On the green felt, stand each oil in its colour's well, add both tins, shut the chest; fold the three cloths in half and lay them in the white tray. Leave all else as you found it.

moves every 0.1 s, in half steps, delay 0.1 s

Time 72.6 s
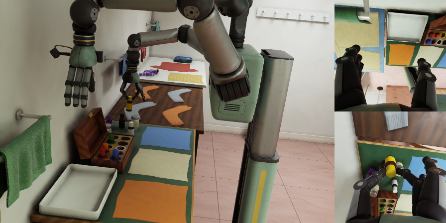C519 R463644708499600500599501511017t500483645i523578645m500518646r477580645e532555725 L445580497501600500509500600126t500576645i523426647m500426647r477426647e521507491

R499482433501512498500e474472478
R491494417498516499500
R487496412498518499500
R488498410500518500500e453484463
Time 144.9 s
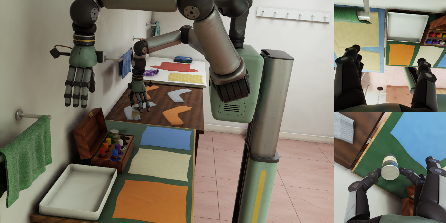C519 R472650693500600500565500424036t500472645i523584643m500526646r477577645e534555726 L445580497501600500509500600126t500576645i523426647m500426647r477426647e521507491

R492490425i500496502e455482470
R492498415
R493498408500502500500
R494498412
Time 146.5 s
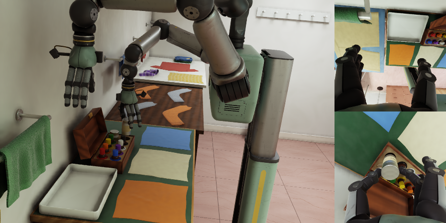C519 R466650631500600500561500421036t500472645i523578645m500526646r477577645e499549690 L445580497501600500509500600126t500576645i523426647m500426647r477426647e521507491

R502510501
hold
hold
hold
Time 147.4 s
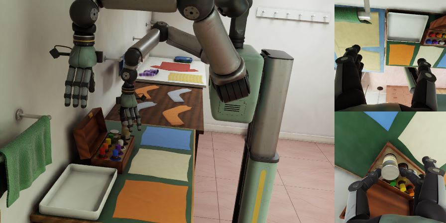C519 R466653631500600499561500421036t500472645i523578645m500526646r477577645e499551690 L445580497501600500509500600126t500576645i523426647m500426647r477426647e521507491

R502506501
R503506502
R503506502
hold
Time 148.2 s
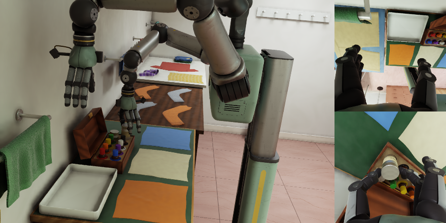C519 R466656631500600499561500421036t500472645i523578645m500526646r477577645e498552690 L445580497501600500509500600126t500576645i523426647m500426647r477426647e521507491

R502502501
R502504501
R503510502
R503514502
R503518500e495508496
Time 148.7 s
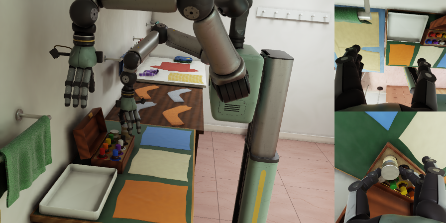C519 R466658631500600500561500421036t500472645i523578645m500526646r477577645e498554690 L445580497501600500509500600126t500576645i523426647m500426647r477426647e521507491

R503520500e495508496
R502520501e495510496
R502520501
R503516500
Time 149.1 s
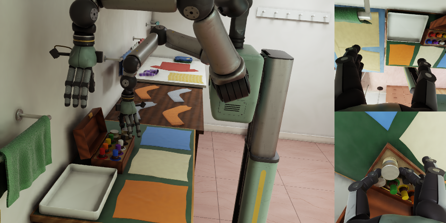C519 R465662631500600500561500421036t500472645i523578645m500526646r477577645e497556689 L445580497501600500509500600126t500576645i523426647m500426647r477426647e521507491

R503510500
R502506501
R502504501
hold
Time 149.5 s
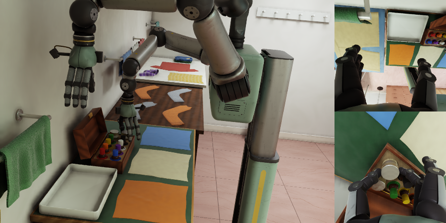C519 R466665631500600500561500421036t500472645i523578645m500526646r477577645e496557689 L445580497501600500509500600126t500576645i523426647m500426647r477426647e521507491

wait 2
Rt500507498m500489497
Rt500499500m500499500
Rm500501500
hold
Rt500499500m500501500
Ri500502499m500501500r500502499
Rt500495500i500505498m500505500r500505498
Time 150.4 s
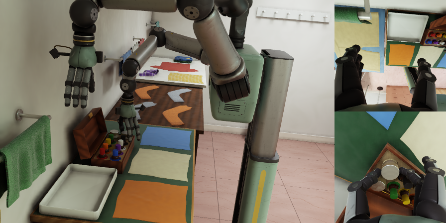C519 R465665631500600500561500421040t500470645i523578645m500528647r477577645e496557689 L445580497501600500509500600126t500576645i523426647m500426647r477426647e521507491

Rt500492500i500514492m500507500r500514493
Rt500494500i500517490r500515492
Ri500516489m500503500r500516490
Rt500499500i500511492r500511492
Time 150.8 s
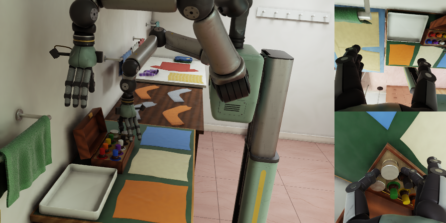C519 R465665631500600500561500421052t500464645i523593637m500534647r477591638e496557689 L445580497501600500509500600126t500576645i523426647m500426647r477426647e521507491

Rr500509493
Ri500506494
Ri500504496
Ri500503497
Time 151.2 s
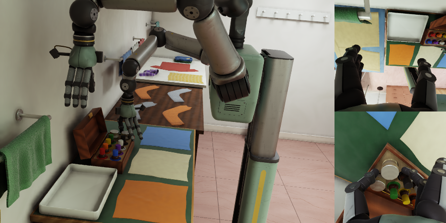C519 R465665631500600500561500421052t500464645i523599633m500534647r477602630e496557689 L445580497501600500509500600126t500576645i523426647m500426647r477426647e521507491

Ri500502498r500501499
hold
R503496502
R503490502
R502480501i500502498
R503468500
R501462498498498499500
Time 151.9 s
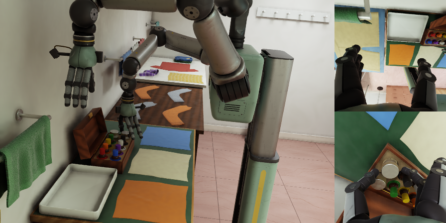C519 R465662631500600500561500421052t500464645i523597634m500534647r477602629e497555689 L445580497501600500509500600126t500576645i523426647m500426647r477426647e521507491

R500460497500494500500i500503498
R495462494500488500500
R488464486500480500500i500504497
R485464483502474501500i500504496
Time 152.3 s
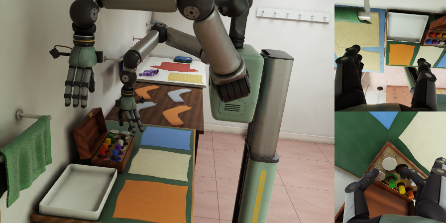C519 R465655630500600499565499424052t500464645i523598633m500534647r477602629e498551689 L445580497501600500509500600126t500576645i523426647m500426647r477426647e521507491

R483462482502472501500
R485464483500474500500i500503497e496472472
R488470486500478500500i500502498
R492478491502486501500
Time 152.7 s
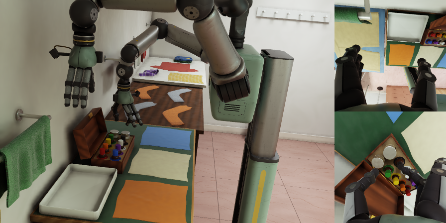C519 R461647626500600500579500438052t500464645i523599632m500534647r477602629e497546684 L445580497501600500509500600126t500576645i523426647m500426647r477426647e521507491

R496486495500492500500
R500494500500494500500
Ri500503498
R502498501
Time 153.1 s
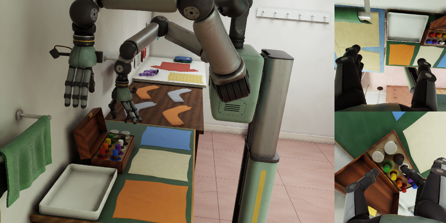C519 R459644624500600500583500445052t500464645i523598633m500534647r477602629e497543682 L445580497501600500509500600126t500576645i523426647m500426647r477426647e521507491

Ri500504496
Ri500503497
Rt500498501i500501499m500502501r500499501
Rt500488503i500493505m500512502r500492506
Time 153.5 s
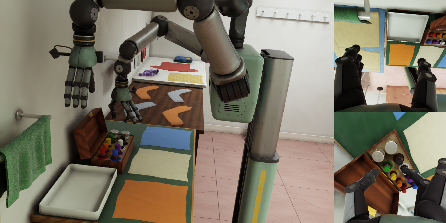C519 R459644624500600500584500445052t500464645i523601630m500534647r477602629e497543682 L445580497501600500509500600126t500576645i523426647m500426647r477426647e521507491

Rt500477503i500483512m500526502r500482512
Rt500467500i500476515m500530500r500476515
Rt500470498i500479512m500528498r500479512
Rt500479497
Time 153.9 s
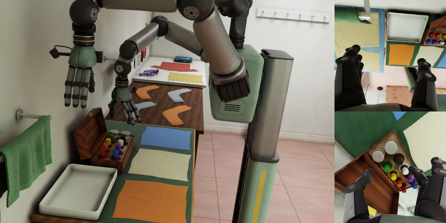C519 R459644624500600500584500445103t500440648i523584642m500561649r477584642e497543682 L445580497501600500509500600126t500576645i523426647m500426647r477426647e521507491

Rm500509498
hold
hold
R502496501t500503499i500496500m500497500r500496500
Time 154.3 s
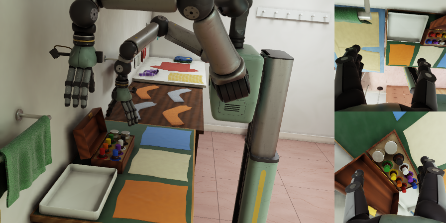C519 R459644624500600500584500445126t500425646i523575647m500574647r477575647e497543682 L445580497501600500509500600126t500576645i523426647m500426647r477426647e521507491

R501492498500496500500t500507500i500492500m500493500r500493500
R501484496502492501500t500509500i500490500m500490500r500490500
R501478493500490503500t500510499i500490499m500490499r500490499
R499474492500490503500t500509499i500490499m500490499r500489499
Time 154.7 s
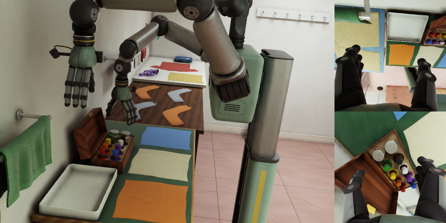C519 R459642623499600501586501448115t500432646i523565647m500565647r477565647e498541681 L445580497501600500509500600126t500576645i523426647m500426647r477426647e521507491

R497472490500488503500t500507500i500490500m500490500r500489500
R497472490500486503500t500506499i500489500m500489500r500489500
R497470490500486503500t500506499i500489500m500489500r500489500
R497470490500486503500t500507499i500488500m500488500r500489500
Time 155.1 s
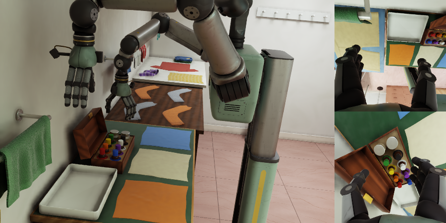C519 R458637621498600501590502456096t500440645i523554647m500554647r477554647e498539679 L445580497501600500509500600126t500576645i523426647m500426647r477426647e521507491

R496474489500486503500t500508500i500488500m500488500r500489500
R491478488502488504500t500509500i500488500m500488500r500488500
R487482490502488504500t500510500i500488500m500488500r500488500
R483488489499490504500t500510500i500488500m500488500r500488500
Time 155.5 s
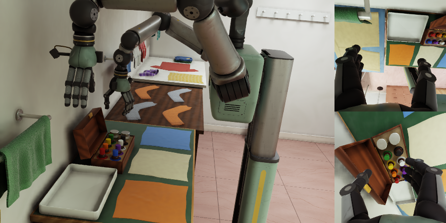C519 R455631618495600501594505466071t500449645i523538646m500538647r477539647e499534676 L445580497501600500509500600126t500576645i523426647m500426647r477426647e521507491

R480492490499492504500t500510500i500488500m500488500r500488500
R481496493502494504500t500510500i500488500m500488500r500488500
R479498494502494504500t500511500i500489500m500489500r500489500
R479500494500494503500t500511500i500495500m500495500r500495500
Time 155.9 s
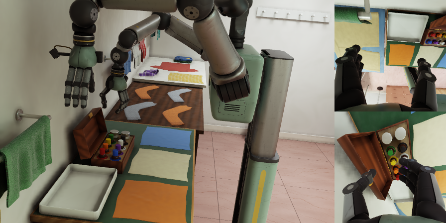C519 R451629616492600501596508472047t500460645i523525647m500525647r477525647e498534672 L445580497501600500509500600126t500576645i523426647m500426647r477426647e521507491

R479500491500494503500t500512500i500496500m500496500r500496500
R479500491500494503500t500512500
R481500493502494504500i500499500m500499500r500499500
R481498493501494506500t500503499i500497499m500497499r500497499
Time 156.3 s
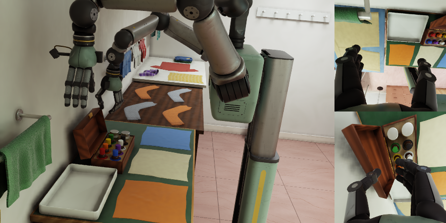C519 R446630614490600501597510476031t500471645i523520647m500520647r477520647e497535669 L445580497501600500509500600126t500576645i523426647m500426647r477426647e521507491

R479498494499494504500t500501500i500499500m500499500r500499500
R479500494500492503500t500503500
R479500491502492504500t500503499m500499500
R479498491502494504500t500508498i500497499m500496499r500496499
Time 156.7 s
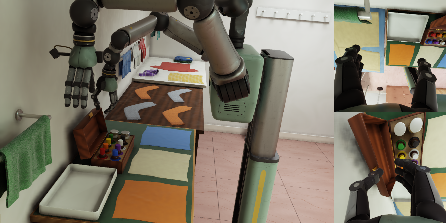C519 R440630612487599502598513482025t500476645i523519646m500518647r477519646e495535664 L445580497501600500509500600126t500576645i523426647m500426647r477426647e521507491

R479498491500494503500t500502500i500501500m500501500r500501500
R479498494499494504500t500501500i500499500m500501500r500499500e496500476
R479498494501494506500t500500501i500502500r500502500
R482498494502494504500t500500501
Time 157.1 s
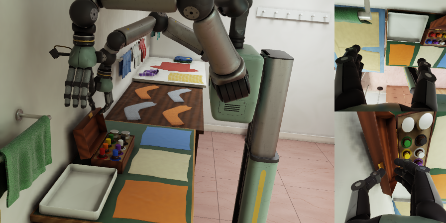C519 R435630610485599502598515486021t500479644i523518646m500518646r477518646e495535661 L445580497501600500509500600126t500576645i523426647m500426647r477426647e521507491

R482500494500494503500i500501500m500501500r500501500
R486500495
R493498499499498502500
R500498500
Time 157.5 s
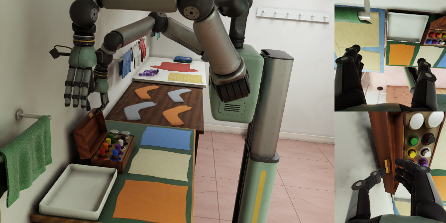C519 R431630608483599502598517490022t500479645i523519646m500519646r477519646e494536657 L445580497501600500509500600126t500576645i523426647m500426647r477426647e521507491

hold
hold
hold
R500500503
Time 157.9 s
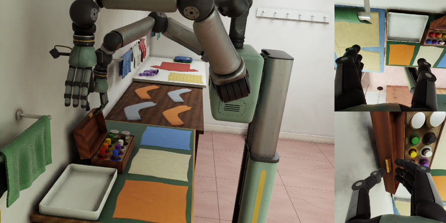C519 R430630608483599501598517491022t500479645i523519646m500519646r477519646e494536657 L445580497501600500509500600126t500576645i523426647m500426647r477426647e521507491

R500504503
R500510503
R500514503
R499518502
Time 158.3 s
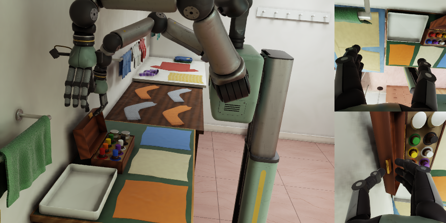C519 R430632608483599501598517491022t500479645i523519646m500519646r477519646e494537657 L445580497501600500509500600126t500576645i523426647m500426647r477426647e521507491

R499520502
R499518502
R499516502
R500510503
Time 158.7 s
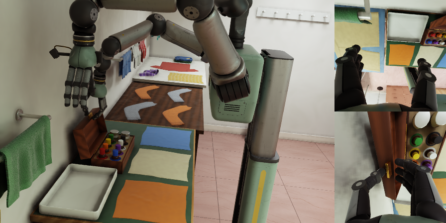C519 R429636608483599501598517491022t500479645i523519646m500519646r477519646e492540657 L445580497501600500509500600126t500576645i523426647m500426647r477426647e521507491

R502506501
R503502502
R503500502
hold
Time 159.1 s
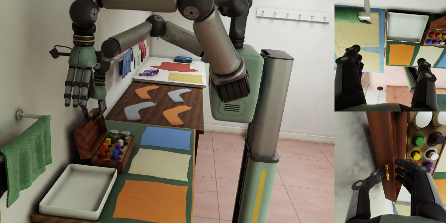C519 R429637608483599501598517491022t500479645i523519646m500519646r477519646e492541657 L445580497501600500509500600126t500576645i523426647m500426647r477426647e521507491

hold
R507498501502500501500
R512496501500500503500
R514494501
R517494501500500503500
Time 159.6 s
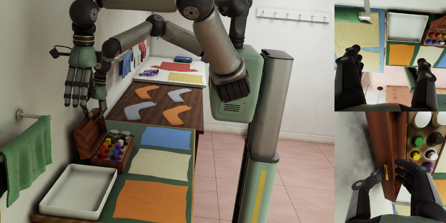C519 R430637608482598502598518491022t500479645i523519646m500519646r477519646e493540658 L445580497501600500509500600126t500576645i523426647m500426647r477426647e521507491

R520494500500500503500
R520492500500500503500
R520492500500500503500
R523492500499500504500
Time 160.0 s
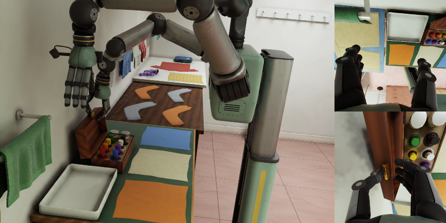C519 R433636607480598502598520491022t500479645i523519646m500519646r477519646e493539660 L445580497501600500509500600126t500576645i523426647m500426647r477426647e521507491

R526494500499500504500
R526494500499500504500
R526496500502500504500
R527496501502500504500t500501499
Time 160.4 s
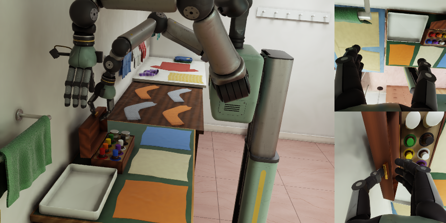C519 R438635607476597502597524491022t500479645i523519646m500519646r477519646e495537663 L445580497501600500509500600126t500576645i523426647m500426647r477426647e521507491

R528496499499500504500
R528496499499500504500
R528498499502500504500
R528500499501500506500
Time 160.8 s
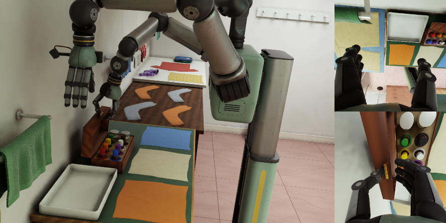C519 R444635606473596502596527491022t500479645i523519646m500519646r477519646e496535665 L445580497501600500509500600126t500576645i523426647m500426647r477426647e521507491

R528502499499500507500e504492501
R528504499500500510500e504492498
R528504499502500514500
R526504500502500517500
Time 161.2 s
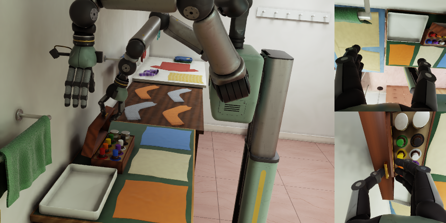C519 R450636606467594503594533491022t500480644i523519646m500519646r477519646e497533665 L445580497501600500509500600126t500576645i523426647m500426647r477426647e521507491

R520504500501500518500
R517506501501500518500
R517506501502502517500
R518504499502502517500
